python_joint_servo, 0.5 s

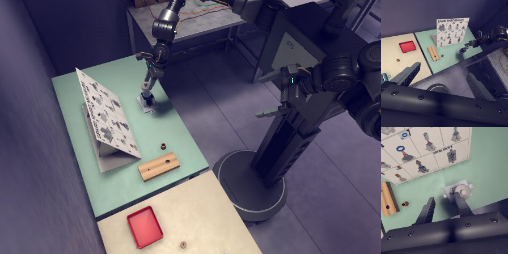R joints 101 56 -121 107 -55 -19 -34, 555 -414 208, 38 -6 -92, -16 -99 0, 46. L joints 126 39 -65 142 -75 15 -4, 388 105 578, 46 -50 -73, -61 -78 16, 110. Torso joints 914. Base. Camera 842 455 1162, -30 -48 -82, -89 46 6
right.servo_j([1.755, 0.971, -2.111, 1.860, -0.954, -0.334, -0.590])
right.gripper.move(0.046)
left.servo_j([2.201, 0.676, -1.128, 2.479, -1.302, 0.263, -0.072])
left.gripper.move(0.110)
torso.move(0.914)
base.move(0.000, 0.000, 0.000)

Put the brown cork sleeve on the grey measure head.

right.servo_j([1.605, 0.730, -2.070, 1.806, -0.891, -0.393, -0.614])
left.servo_j([2.199, 0.677, -1.129, 2.479, -1.301, 0.262, -0.074])
